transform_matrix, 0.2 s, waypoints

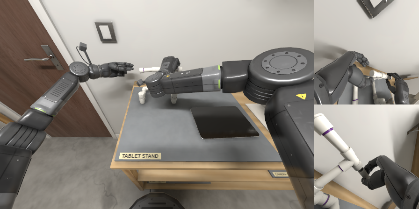R 694 -83 149, 65 -51 -57, 65 -1 76, 14, tips 15 31 124, 23 60 125, 7 62 125, -10 43 56, -22 42 51. L 697 145 155, -1 -100 -8, -97 -1 26, 43, tips 15 -18 124, 23 -76 125, 6 -76 125, -10 -40 66, -21 -40 59. Base. Head 0 35. Camera 170 2 410, 71 0 -71, 0 -100 0
right matrix: 0.390 0.653 0.649 0.694 0.861 -0.008 -0.509 -0.083 -0.327 0.757 -0.565 0.149; gripper: 0.014; thumb: 0.015 0.031 0.124; index: 0.023 0.060 0.125; middle: 0.007 0.062 0.125; ring: -0.010 0.043 0.056; little: -0.022 0.042 0.051
left matrix: 0.258 -0.966 -0.011 0.697 -0.083 -0.010 -0.997 0.145 0.963 0.258 -0.083 0.155; gripper: 0.043; thumb: 0.015 -0.018 0.124; index: 0.023 -0.076 0.125; middle: 0.006 -0.076 0.125; ring: -0.010 -0.040 0.066; little: -0.021 -0.040 0.059
base: 0.000 0.000 0.000
head: 0.000 0.610

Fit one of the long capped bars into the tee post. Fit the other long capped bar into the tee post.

right matrix: 0.391 0.653 0.649 0.694 0.861 -0.009 -0.509 -0.083 -0.327 0.758 -0.565 0.149; gripper: 0.000; thumb: 0.016 0.048 0.119; index: 0.022 0.052 0.122; middle: 0.006 0.054 0.122; ring: -0.010 0.043 0.055
left matrix: 0.264 -0.965 0.002 0.697 -0.012 -0.005 -1.000 0.134 0.965 0.264 -0.013 0.149
head: -0.002 0.611
